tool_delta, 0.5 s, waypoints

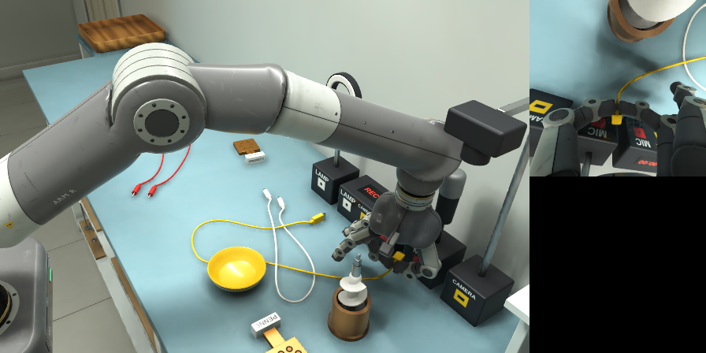R 235 643 629, -2 99 11, -80 -8 59, 0, tips 0 -14 157, 30 96 176, 0 10 159, -30 108 170. Base. Camera 689, 0 57 82, 100 0 0

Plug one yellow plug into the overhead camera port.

R528436512507467517499t500507497m500489494r500501499 B500500500
